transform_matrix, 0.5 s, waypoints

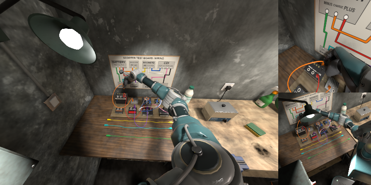R 722 -371 206, 19 40 -90, 88 -47 -2, 0, tips 15 36 124, 17 56 125, 7 45 62, -10 43 56, -22 42 51. Base. Camera 119 -59 719, 58 -47 -66, -63 -77 0
matrix: 0.431 0.882 0.192 0.722 0.786 -0.471 0.401 -0.371 0.444 -0.022 -0.896 0.206; gripper: 0.000; thumb: 0.015 0.036 0.124; index: 0.017 0.056 0.125; middle: 0.007 0.045 0.062; ring: -0.010 0.043 0.056; little: -0.022 0.042 0.051
base: 0.000 0.000 0.000

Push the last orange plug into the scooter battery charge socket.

matrix: 0.347 0.926 0.149 0.746 0.793 -0.374 0.481 -0.338 0.501 -0.049 -0.864 0.150; thumb: 0.020 0.065 0.110; index: 0.022 0.029 0.110; ring: -0.010 0.043 0.055; little: -0.021 0.041 0.051
